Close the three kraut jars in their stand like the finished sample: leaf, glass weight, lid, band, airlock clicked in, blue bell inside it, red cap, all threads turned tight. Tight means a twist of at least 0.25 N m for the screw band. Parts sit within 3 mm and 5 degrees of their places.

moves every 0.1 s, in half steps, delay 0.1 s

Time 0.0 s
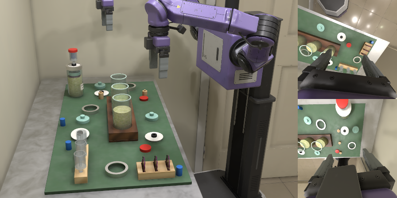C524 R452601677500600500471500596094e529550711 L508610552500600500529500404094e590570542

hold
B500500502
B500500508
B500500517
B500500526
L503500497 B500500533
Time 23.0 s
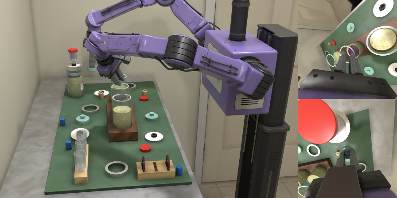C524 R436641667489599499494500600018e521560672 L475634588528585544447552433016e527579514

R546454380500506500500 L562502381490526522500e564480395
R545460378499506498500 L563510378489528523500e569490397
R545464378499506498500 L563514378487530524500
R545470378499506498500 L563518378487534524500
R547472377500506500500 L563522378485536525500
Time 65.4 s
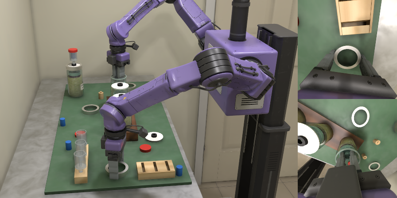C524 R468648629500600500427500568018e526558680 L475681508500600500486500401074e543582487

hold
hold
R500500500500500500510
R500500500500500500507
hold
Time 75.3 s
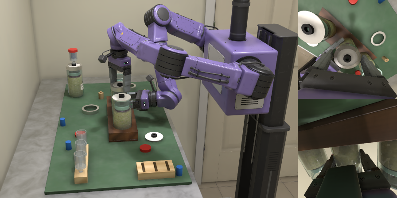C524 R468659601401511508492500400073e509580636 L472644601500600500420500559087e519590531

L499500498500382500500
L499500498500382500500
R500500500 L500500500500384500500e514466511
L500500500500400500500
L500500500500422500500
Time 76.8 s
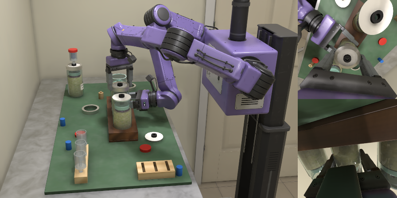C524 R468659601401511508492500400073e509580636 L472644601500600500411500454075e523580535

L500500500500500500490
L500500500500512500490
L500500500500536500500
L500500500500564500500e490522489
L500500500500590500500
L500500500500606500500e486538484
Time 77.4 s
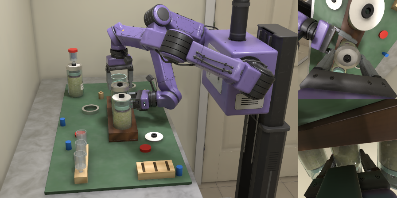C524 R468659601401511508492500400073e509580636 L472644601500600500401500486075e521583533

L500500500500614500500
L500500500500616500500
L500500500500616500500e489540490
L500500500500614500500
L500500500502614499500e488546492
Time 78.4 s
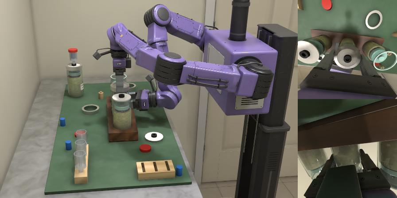C524 R468659601401511508492500400073e509580636 L472644600500600500521500598075e517601531

L500500500500614500500e495540504
L500500500500606500500
L501500502500590500500
L501500502500570500500
L501500502500552500500e500524504
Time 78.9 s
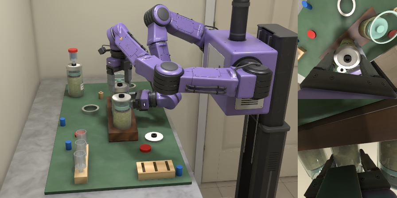C524 R468659601401510509491500400073e509580636 L472644600500600499580500561075e516608532

L500500500502538499500
hold
L500500500500510500500
L500500500500504500500
hold
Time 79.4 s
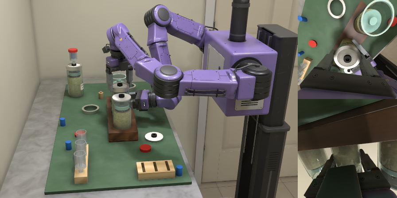C524 R468659601401510509491500400073e509580636 L472644600500600500587500550074e516610532

hold
L500500500500520500500
L500500500500536500500
L500500500500538500500
L502500499
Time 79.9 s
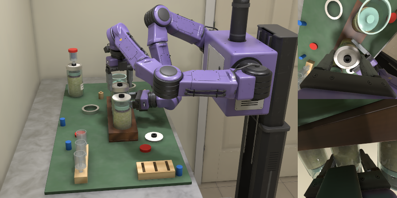C524 R468659601401510512488500401073e510580635 L471644600500600500592500538074e516611532

hold
hold
L501500502500510500518
hold
hold
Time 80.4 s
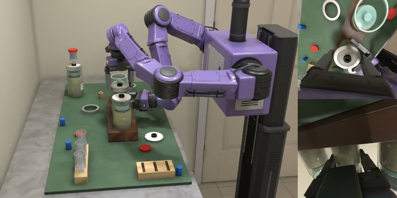C524 R468659601401510509491500400073e509580636 L472644601500600500594500535092e516611532

L500500500
R498500501500500500521
hold
hold
hold
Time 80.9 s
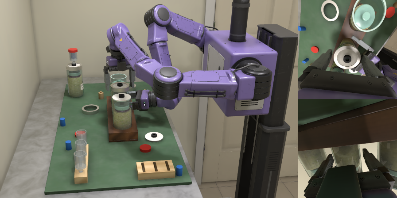C524 R468659601401511508492500400094e509580636 L472644601500600500594500533092e516612532

L500496500
L500482500
R504500498 L498466496
R519498498 L494458483500494500500
R538496496 L489462461500486500500
R557494495 L478472429500476500500e505486454
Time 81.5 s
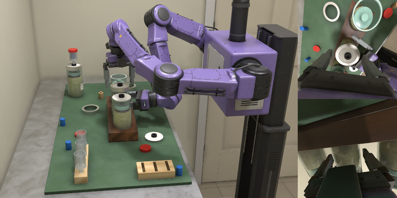C524 R470659601401511508492500400094e510579635 L471639599500600500594500535092e516607531

R567492493e520488462 L470482402500466500500
R572496489503500492500e516488473 L462490383500454500500
R570502481508500479500e507490497 L461496377500448500460
R561510470515498460500e482502537 L460498375500442500500
R551518457520494444500e462520570 L460502375499440498500
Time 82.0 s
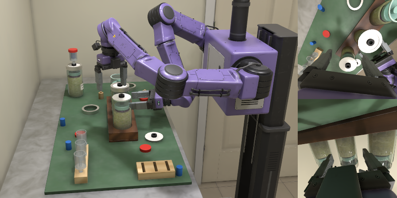C524 R487658597403522508493505400094e512577632 L463636572500600501575500566052e519605515

R540524448524488434500e452536586 L458504376497436499500
R533526447525484431460e455548583 L458510376497436499500
R528526447523480430460e459556574 L458512376498436501500
R528526447520478429460e467560562 L460516375500438500500
R528524447516474431476e473562550 L460522375500440500500
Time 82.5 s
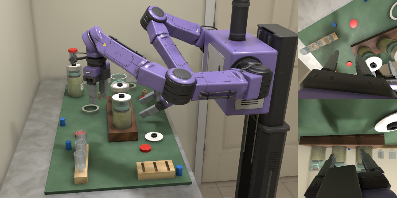C524 R494663587423563507510523403054e503587648 L454637547500600500538500593052e524604504

R528522447514472430500e477564537 L462530379500442500500
R527522448512470431500e480570524 L462542385498446501500
R528522445508470430500e485570511 L467554394498452501500
R530522440506468431500e489572496 L476558423498464501500
R531518437502468433500e494566483 L484554452498476501500
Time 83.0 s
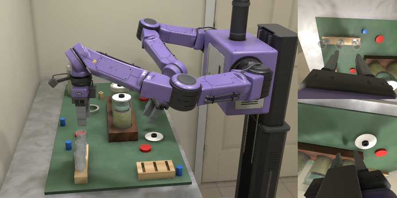C524 R501668575465594503542519411040e499602652 L446646520500600500495500600052e526608500

R527516444498472444500e498558477 L493534479
R521512455496480458500e500546480
R512508473498488477500
L501498502500500500500
hold
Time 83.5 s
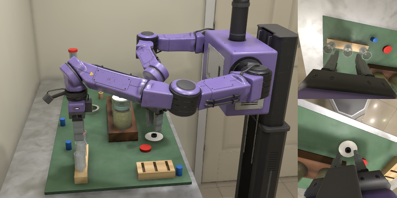C524 R506671564500600500561500421040e499611647 L445652516500600500488501599052e526610499

hold
hold
R501506502
R501514502
R502528504
R501536502
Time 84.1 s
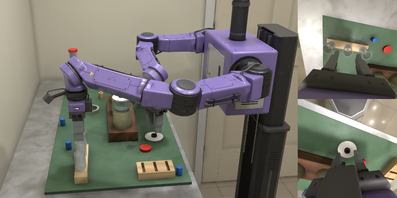C524 R506674564500600500561500421040e499612648 L445652516500600500488500599052e526610499

R501534502
R500526500
hold
hold
R500500500
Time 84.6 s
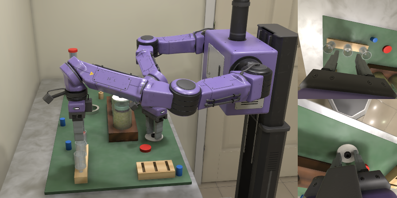C524 R506679565500600500561500421040e499615648 L445652516500600500488500599052e526610499

R500500500500500500475
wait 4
R500500500500500500492
hold
hold
R501478502e499496507
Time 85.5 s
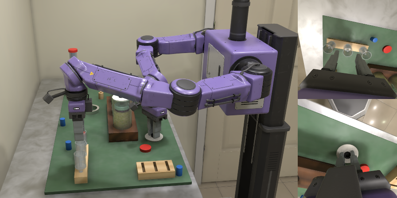C524 R506679565500600500561500421020e499615647 L445652516500600500488500599052e526610499

R499454503500502500500
R492420512
R487396524500504500500e498438525 L501500502
R478386539500506500500e500436542
R472388553500506500500
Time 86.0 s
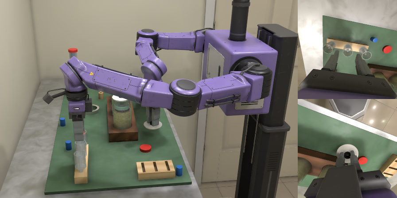C524 R503659569500600500558500419020e498605652 L445652516500600500488500599052e526610499

R462396566500506500500
R457404575502506499500
R452414582502508499500
R448422588502508499500e517466576
R444430594502508499500e520478581
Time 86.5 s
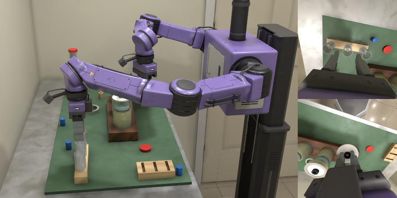C524 R493638587500600500554500416020e501593668 L445652516500600500488500599052e526610499

R442436599502508499500
R441444602502508499500
R440452605502508499500
R439460606500506500500
R436468609500506500500e528504564
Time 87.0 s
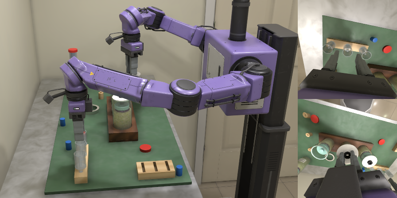C524 R481627608500600500549500413020e507589686 L445652516500600500488500599052e526610499

R437484606500506500500e525514559
R442498599502506499500e521522550
R456514576
R472524548
R485522525
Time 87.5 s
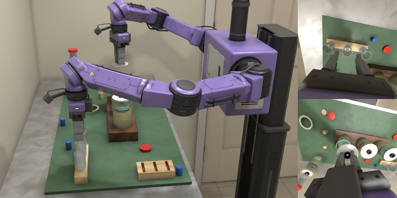C524 R469627627500600500546500411020e511594697 L445652516500600500488501599052e526610499

hold
R499504503
hold
hold
R501510502 L500508500
R499524503 L500516500
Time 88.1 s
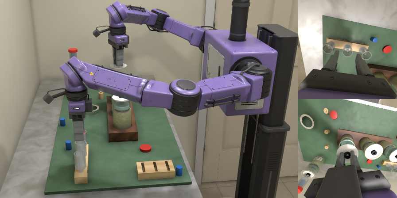C524 R468630629500600500546500411020e512595697 L445653516500600500488500599052e526610499

R499542503 L500532500
R499552503 L501542502
R500546500 L501550502
R500534500 L502550499
R502524499 L502540499
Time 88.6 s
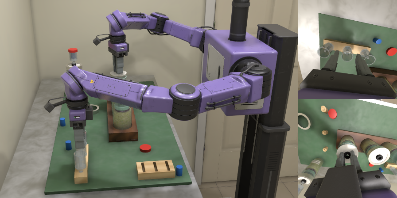C524 R468639629500600500546500411020e511600699 L445662516500600499488501599052e526614499

R503518501 L502530499
L500516500
hold
R500502500
hold
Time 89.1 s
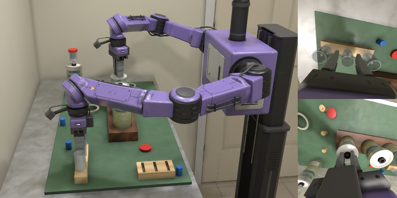C524 R468641629500600500546500411020e512601699 L445666516500600500488501599052e527616498

L500500500500500500460
L500500500500500500460
L500500500500500500460
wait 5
R500502500500502500513 L498482501
L499462503
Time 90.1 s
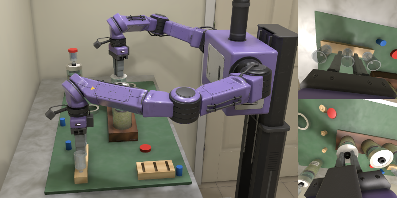C524 R468641629500600500546500411033e512601699 L445664516500600500488500599035e527615498

L503434512
R500496500 L509416524e499468503
R501484502e500498500 L517406545
R501470506500502500500e503490503 L522408567
R503468525500512500500e514488516 L528416584
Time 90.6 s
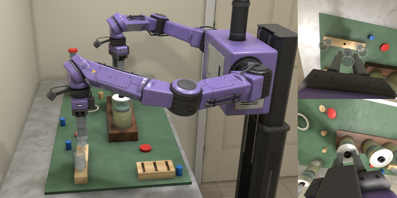C524 R468639629500600500545500411033e512600699 L447647523500600500488500599035e526608499

R507474548500526500500e525490530 L531424596
R511486581500546500500 L534432601
R513498604500564500540 L535436605
R514508621500580500540 L536442607
R515518623500588500540 L537446609
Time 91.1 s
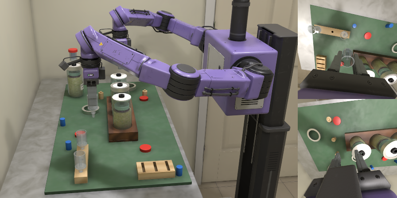C524 R470636648500600500508500400073e522599711 L454631546500600499488501599035e524597505

R514526621500594500520 L536452611e491464546
R513536619500598500500 L536456611e490468551
R513546615502602499500 L537460613e489470558
R514556610501602497500 L537464613
R511570601501598497500 L538468615
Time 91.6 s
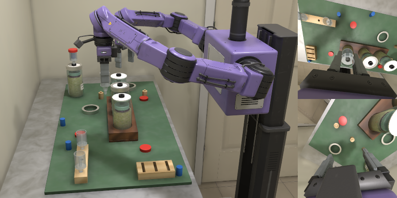C524 R473647677500600500430500429093e540604724 L463621575500600499488501599035e522589517

R511582590500594500500 L538474615
R509598573500586500500 L537484613e497482570
R508604556500576500500 L535496605e495492566
R504592533502558499500 L528510580
R501570517503538501500 L517520552
